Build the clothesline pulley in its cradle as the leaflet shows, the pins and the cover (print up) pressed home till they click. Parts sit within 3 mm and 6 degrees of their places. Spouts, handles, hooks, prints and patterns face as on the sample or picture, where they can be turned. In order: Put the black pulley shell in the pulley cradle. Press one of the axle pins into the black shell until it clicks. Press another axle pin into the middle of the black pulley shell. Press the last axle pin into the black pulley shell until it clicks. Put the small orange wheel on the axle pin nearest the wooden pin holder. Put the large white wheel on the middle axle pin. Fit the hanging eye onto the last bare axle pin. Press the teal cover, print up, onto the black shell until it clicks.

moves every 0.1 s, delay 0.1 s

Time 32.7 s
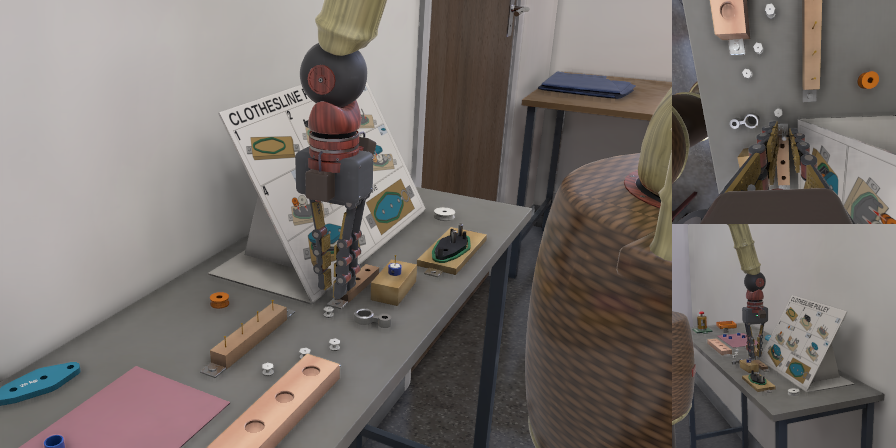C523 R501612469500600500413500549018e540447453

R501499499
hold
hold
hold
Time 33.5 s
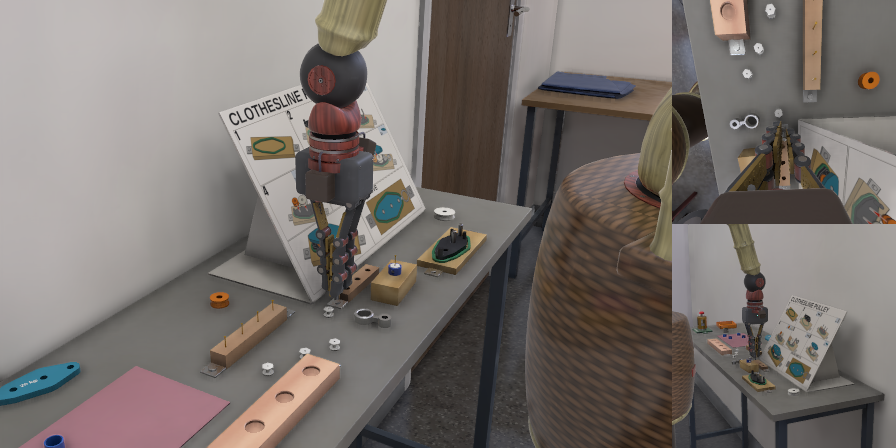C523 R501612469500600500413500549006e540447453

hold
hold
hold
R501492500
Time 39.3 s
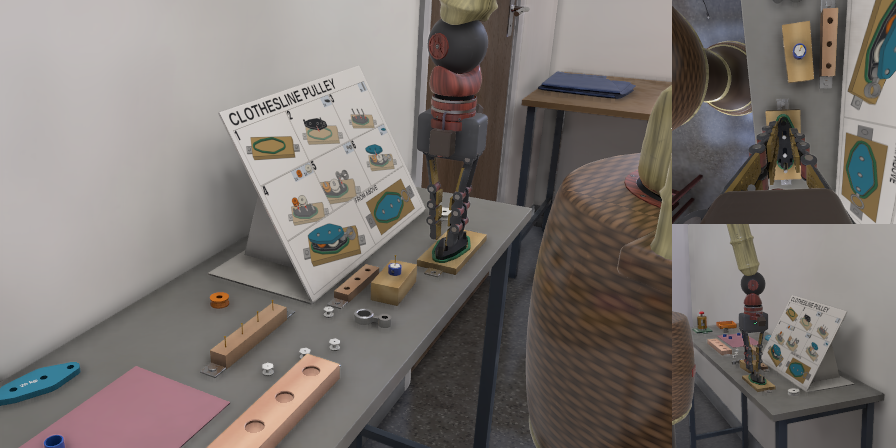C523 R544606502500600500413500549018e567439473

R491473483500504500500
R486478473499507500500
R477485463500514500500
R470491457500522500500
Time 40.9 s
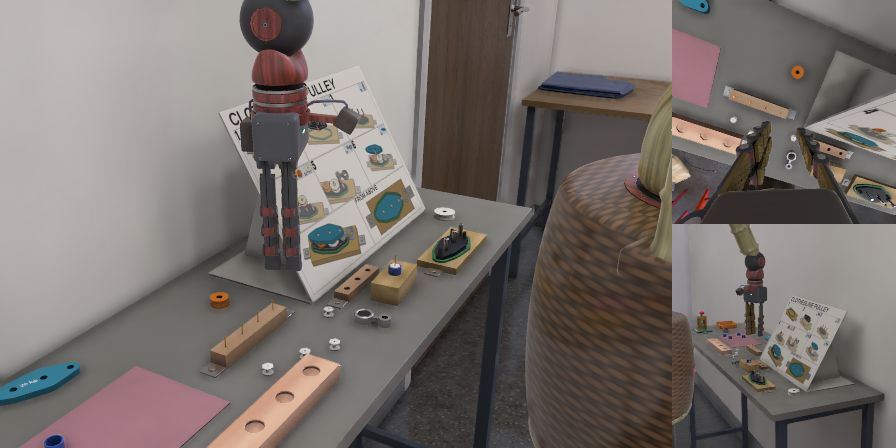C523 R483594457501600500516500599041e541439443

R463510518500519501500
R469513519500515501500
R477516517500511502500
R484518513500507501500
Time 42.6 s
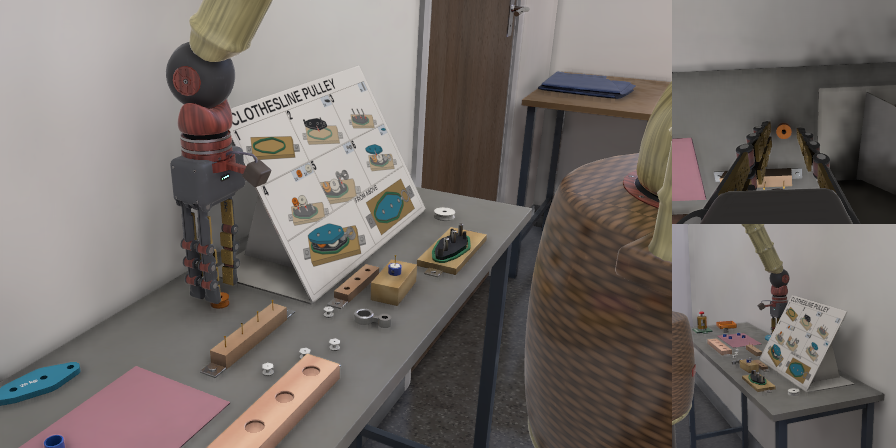C523 R460612468500600500549500587041e522459451

R502507500
R502506500
R501504500
R501503500
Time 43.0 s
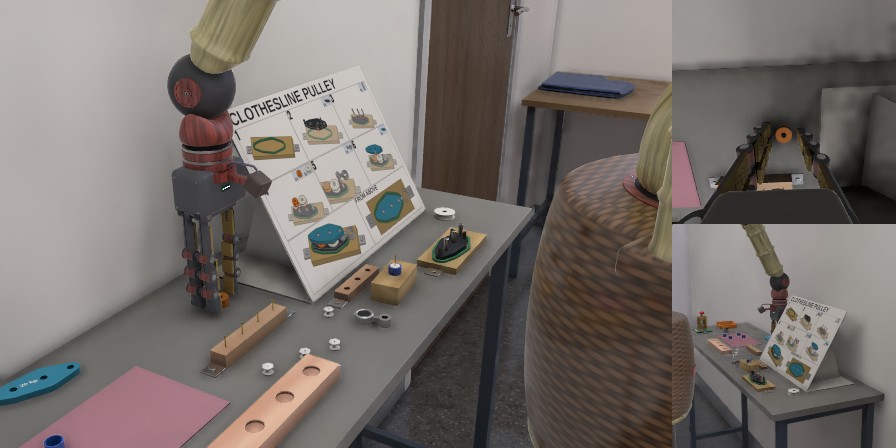C523 R461615468500600500549500587041e521462451

hold
R502500500
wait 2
R501499499
hold
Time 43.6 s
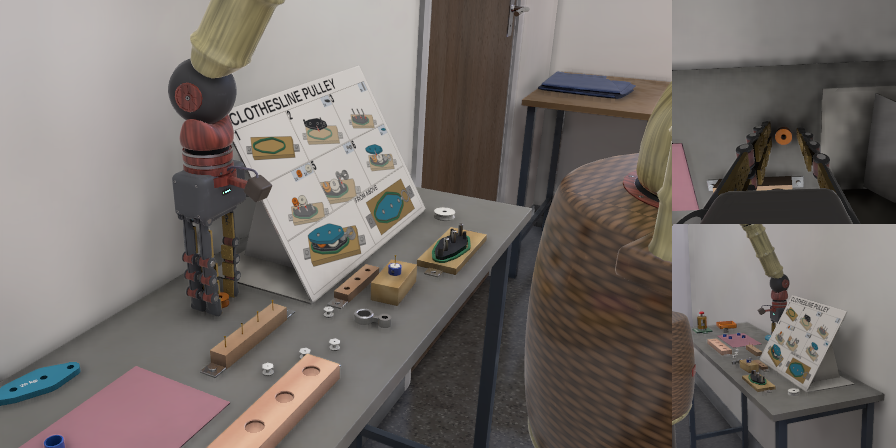C523 R460617468500600500549500587041e521463452

hold
R502499499
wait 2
R502498499500500500479
R502497499
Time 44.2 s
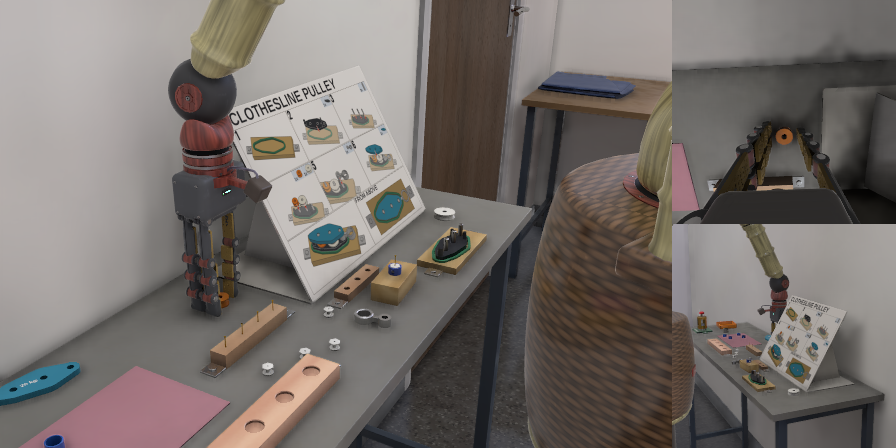C523 R460617468500600500550500587041e521463451

hold
R501496500
R501497500
hold
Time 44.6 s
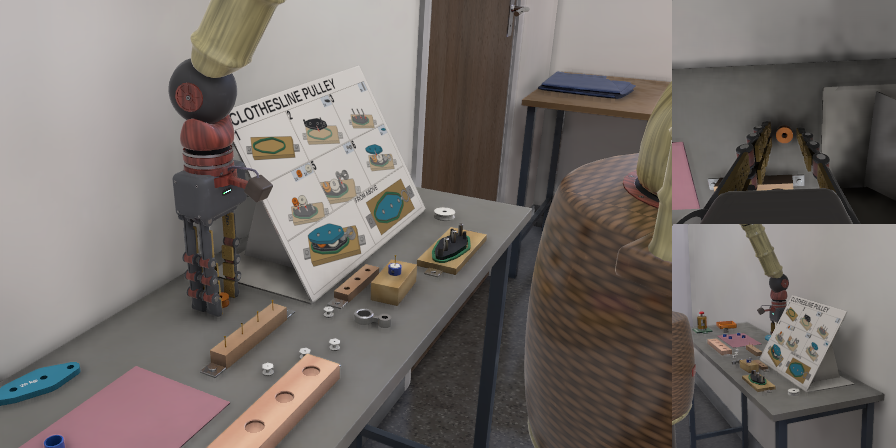C523 R461616468500600500550500587039e521462451

hold
hold
hold
R501498500500500500494
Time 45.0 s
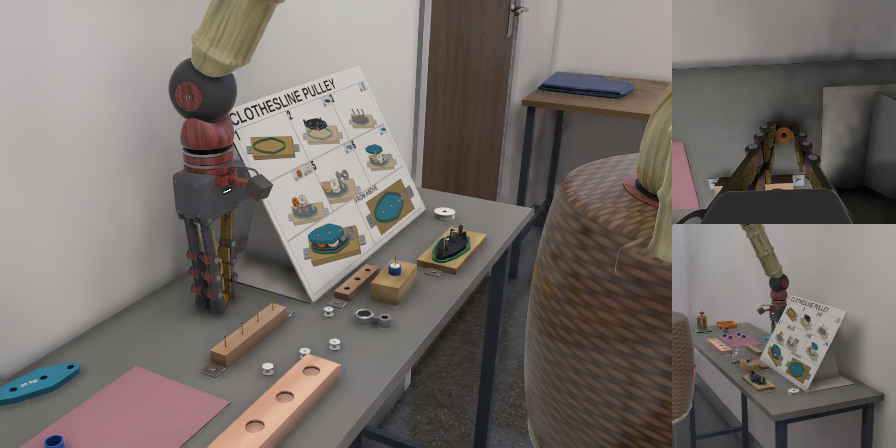C523 R461616468500600500550500587025e521462451

R501495500
R501490500
R502481499
R504471496500499500500
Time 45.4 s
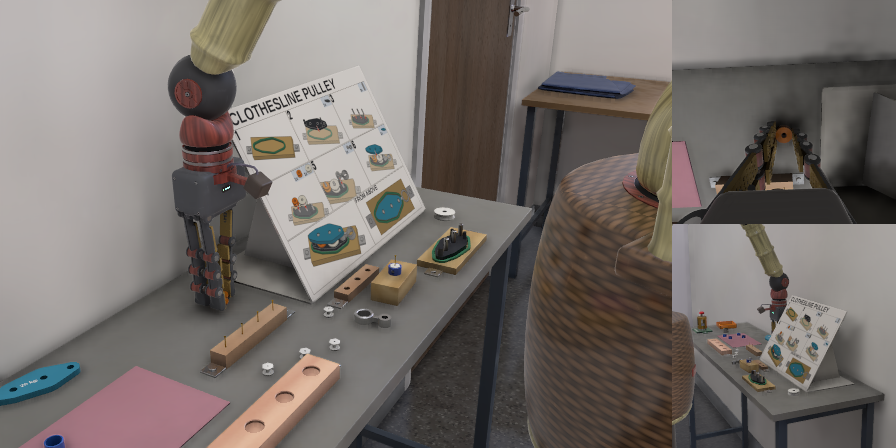C523 R461615468500600500550500587025e521461451

R508467491500497500500
R515468486500494500500
R523472482499490500500
R530477480499485500500
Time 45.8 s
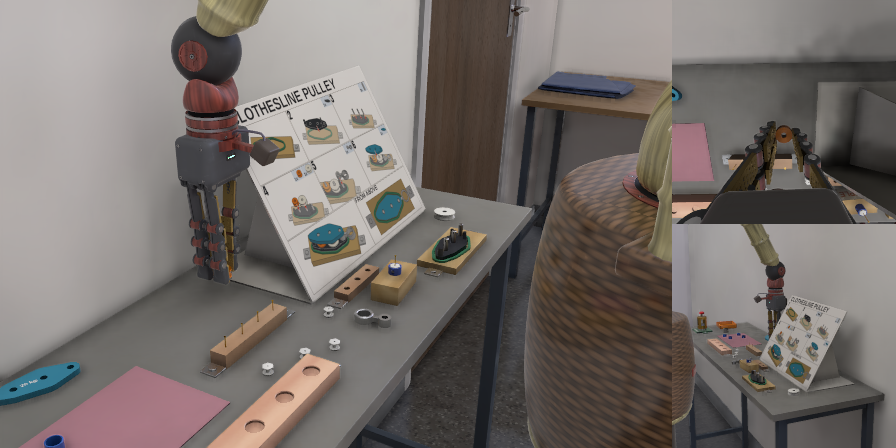C523 R464602465499600500545500589024e528451448

R538483484500481499500
R544488490500479499500
R550491499499477499500
R554494510499474499500
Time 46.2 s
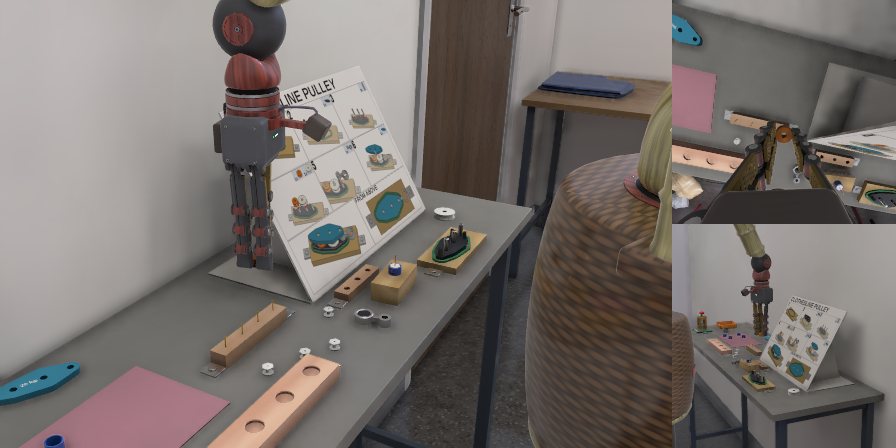C523 R479595458499600500520500598024e539441443

R556497520500472499500
R554498526500472500500
R552498531500472500500
R550498535501472499500
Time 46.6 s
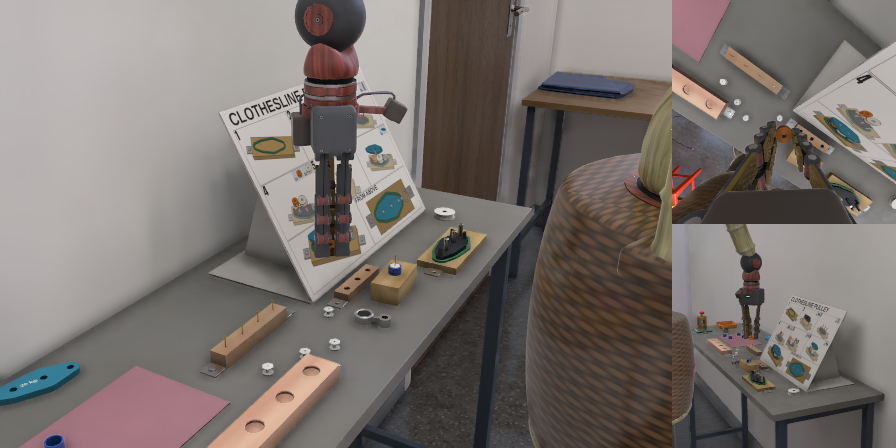C523 R502594465499600499480501598024e552434447

R548499538501472499500
R546499540501472499500
R544500540501472499500
R541500540501473500500
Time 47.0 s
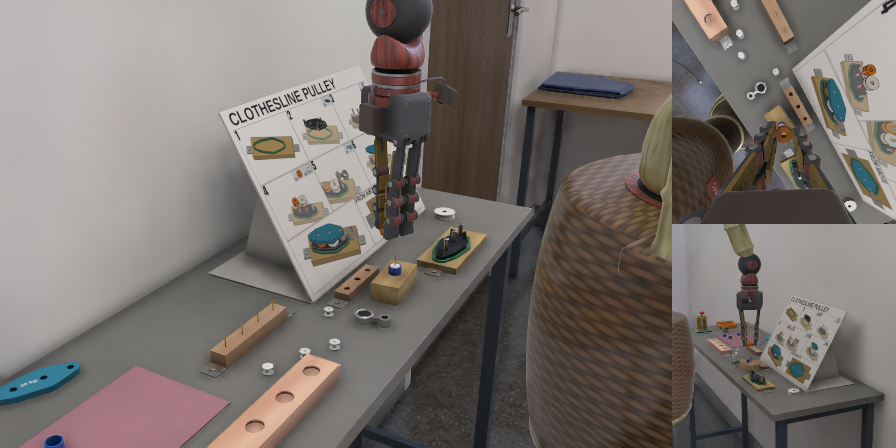C523 R523594481499600499442500581024e563432456

R537502537501477500500
R532505533501482499500
R525509527501487499500
R519512522501492499500
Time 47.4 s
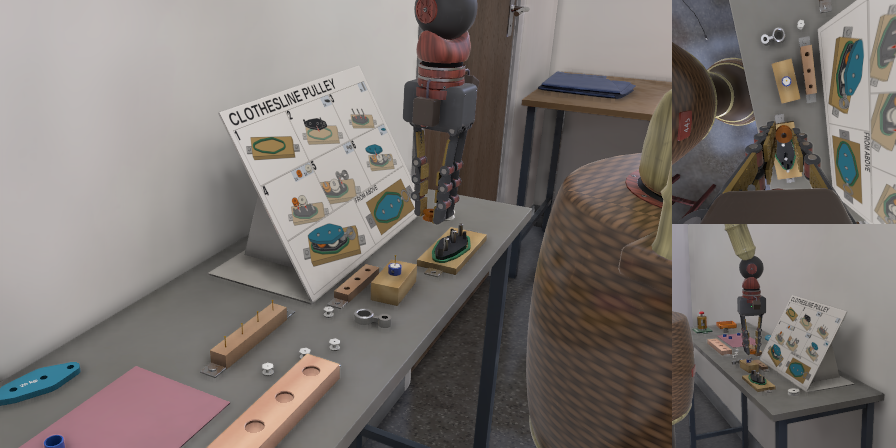C523 R538595497499600499418500557024e570432464

R513515515501496499500
R508517509
R504515504
R502511502
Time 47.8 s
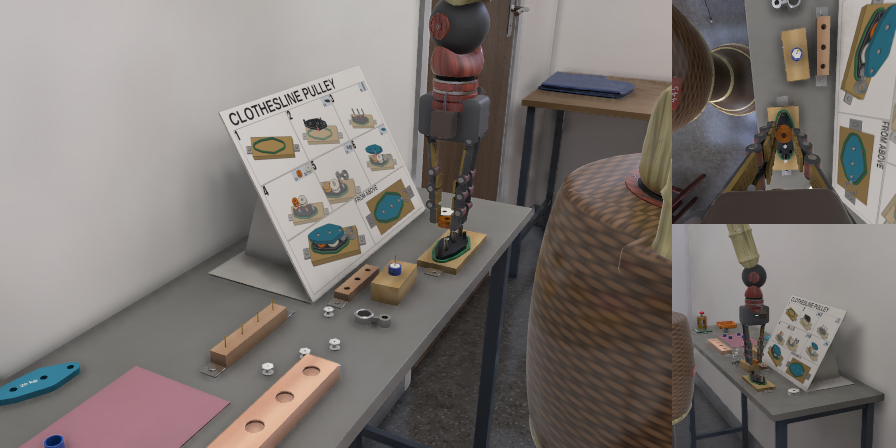C523 R544602503500600499413500550024e570437472

R501505501
hold
R501499499
hold
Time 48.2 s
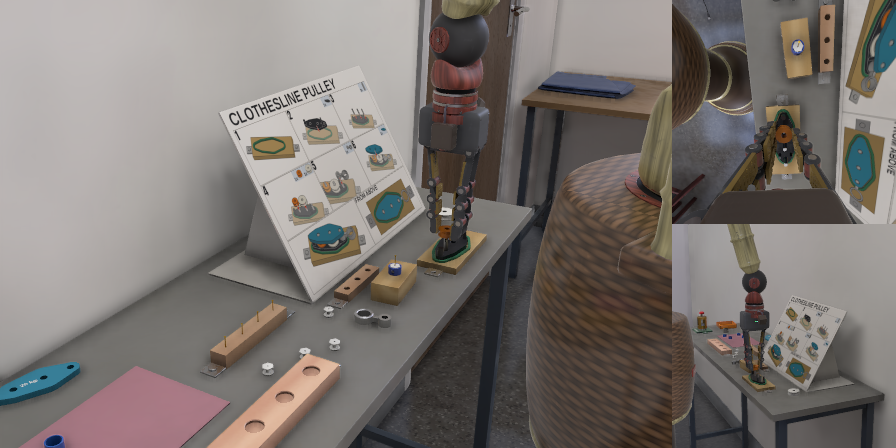C523 R545606504500600500414500550024e568439474

R501499500
hold
hold
R501498501
hold
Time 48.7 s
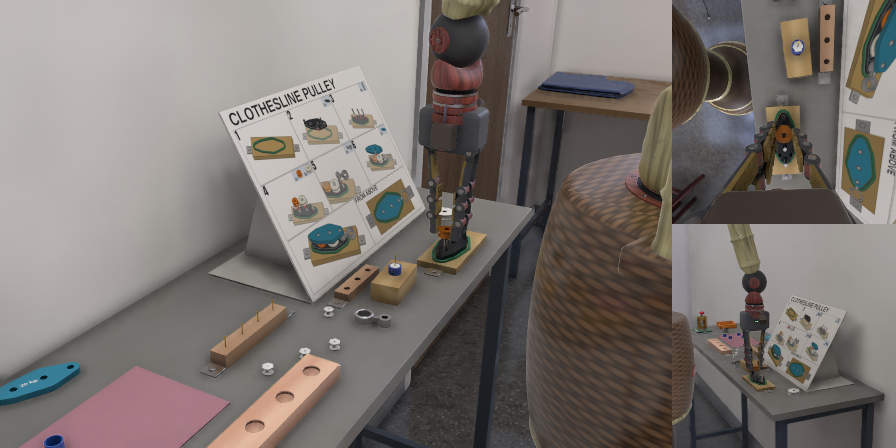C523 R545606504500600500414500550024e568439474

hold
R502499500
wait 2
R501500499
R501501499
R501502500
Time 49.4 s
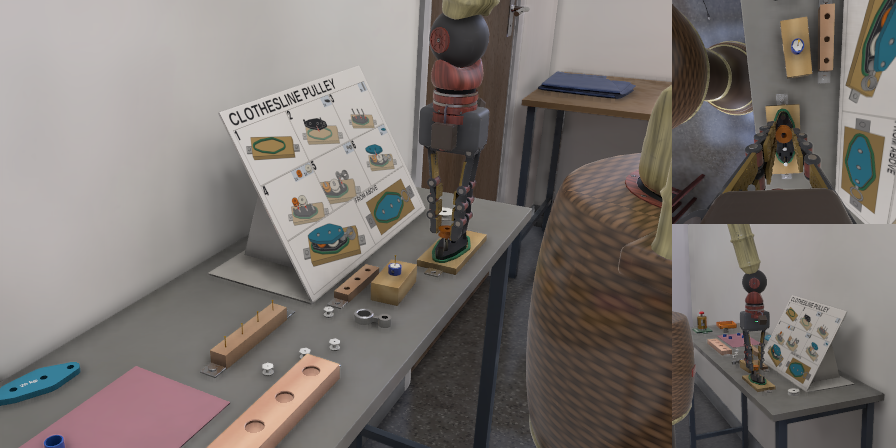C523 R545606504500600500414500550024e568439474

R501502500500499501500
R502502500
R502501500
hold
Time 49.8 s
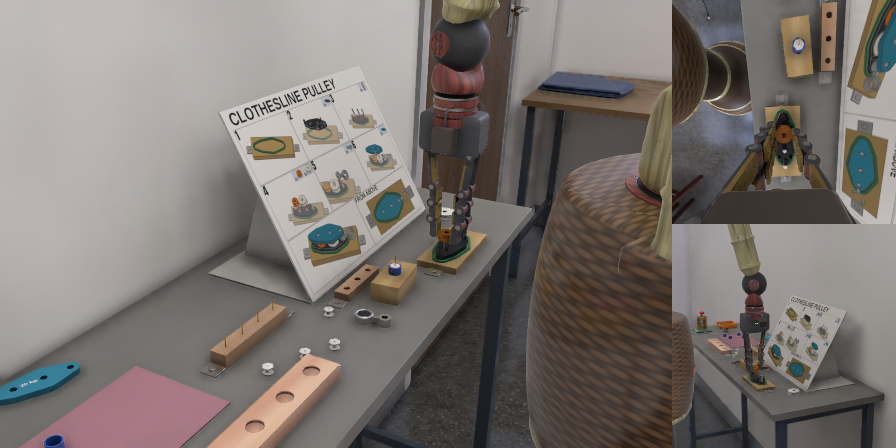C523 R545607504500600500413500550024e568440475

hold
R501501499
R501504499
R501507499
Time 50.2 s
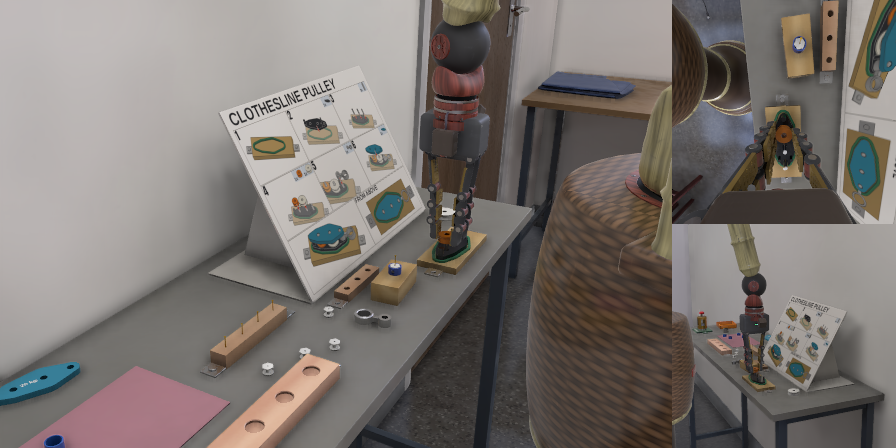C523 R545608504500600500413500550024e567441476

R501507500500501500500
R501505500
R501502500
R501500499
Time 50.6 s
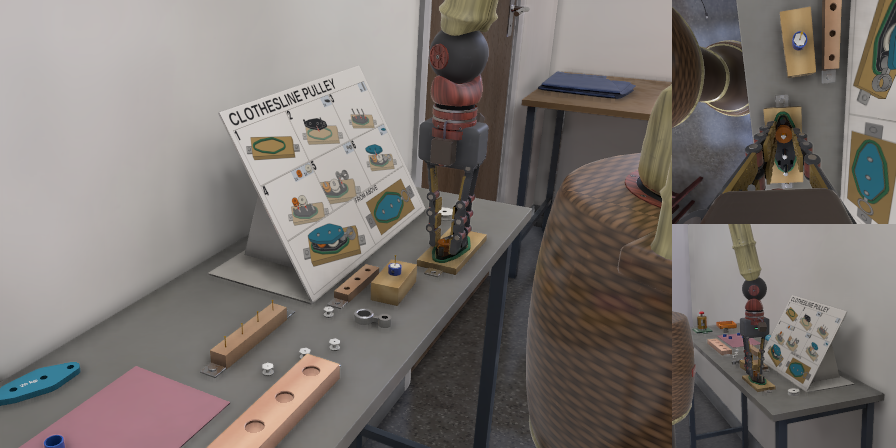C523 R545611504500600500414500550024e566443478

hold
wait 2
R501499500500500500513
hold
hold
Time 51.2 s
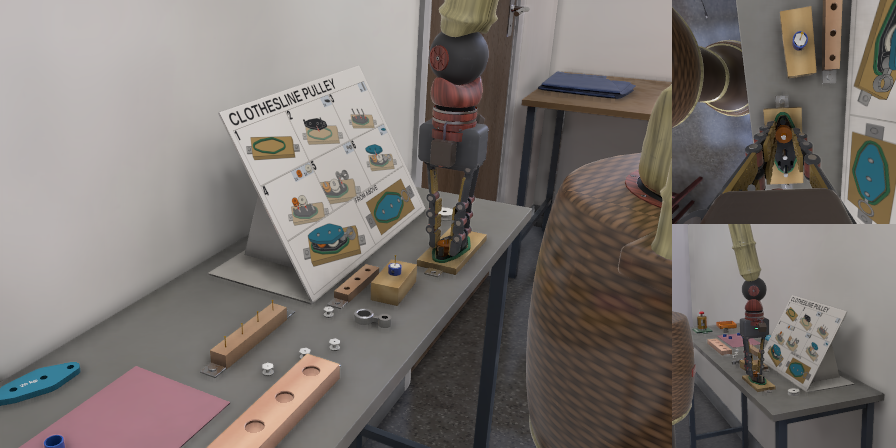C523 R545612504500600500414500550024e565444478

hold
hold
hold
hold
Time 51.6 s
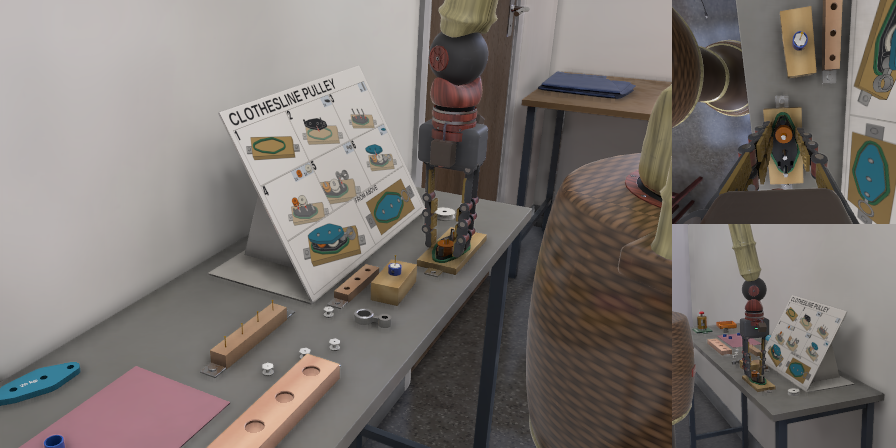C523 R545612504500600500414500550038e565444478

hold
R502492500
R502486500500500500515
R502480505
R502478510500502500500
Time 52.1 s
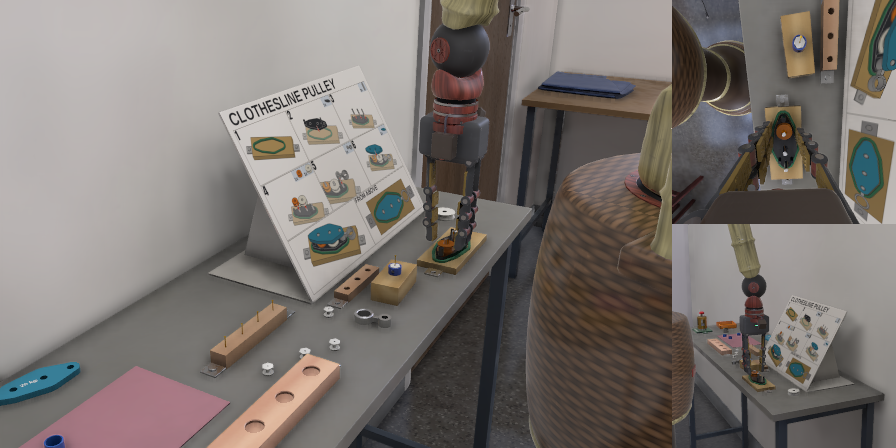C523 R545608504500600500414500550038e567442476

R503481521500509500500
R505486531500517500500
R507492540500526500500
R507495546500533500500
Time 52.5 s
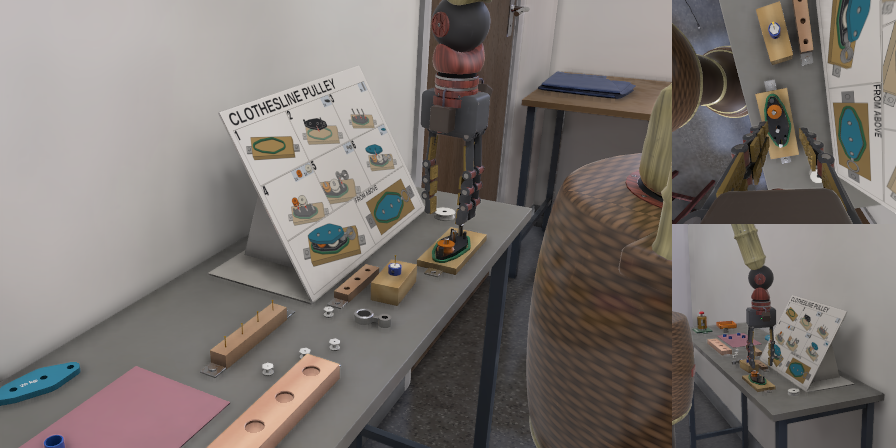C523 R546601514500600500424500565053e571438476

R508498549500536499500
R508499548501536499500
R507501543501533499500
R506503538501529500500
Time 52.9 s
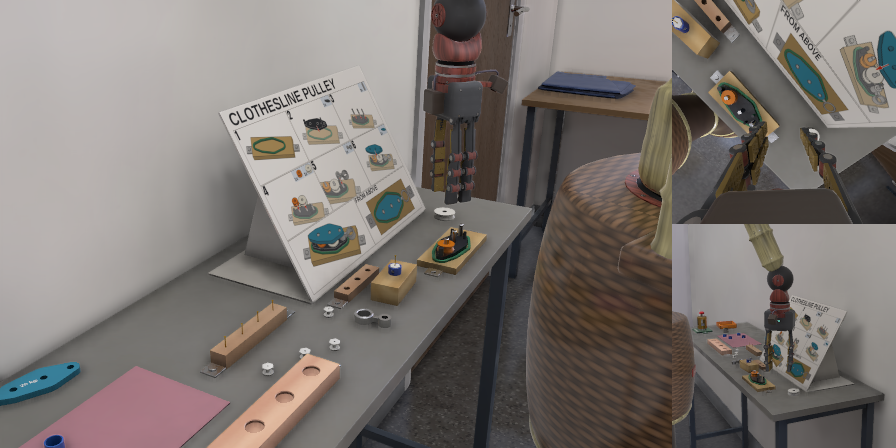C523 R549601535500600499468501595053e574442486

R505507531501523500500
R505510523501516500500
R503514514501508500500
R501515507501503500500
